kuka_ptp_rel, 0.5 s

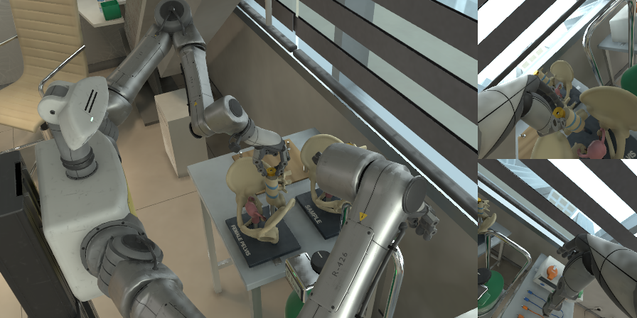R joints 60 92 -18 98 -90 93 -156, 531 -417 464, 0 0 -100, 100 0 0, 104, tips 9 -10 133, 25 112 135, 7 113 135, -11 113 131. L joints 110 57 -105 142 53 -67 109, 519 58 249, 1 1 -100, -98 19 -1, 19, tips 16 -33 134, 26 -67 135, 7 -69 135, -11 -47 60. Torso joints 671. Base. Camera 121 -849 1117, 25 73 -64, 93 -37 -7

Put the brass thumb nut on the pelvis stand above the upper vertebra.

R: PTP_REL {A1 -0.25, A2 0.09, A3 0.06, A4 0.02, A5 0.06, A6 -0.19, A7 -0.06}
L: PTP_REL {A1 3.51, A2 6.38, A3 -7.20, A4 -5.90, A5 12.86, A6 34.56, A7 -52.41}
L: GRIP(18.6)
L: SET_thumb({thumb_x 1.2, thumb_y 15.8, thumb_z 5.0})
L: SET_index({index_x 1.0, index_y -4.4, index_z 1.3})
L: SET_middle({middle_x 0.6, middle_y -8.1, middle_z 3.4})
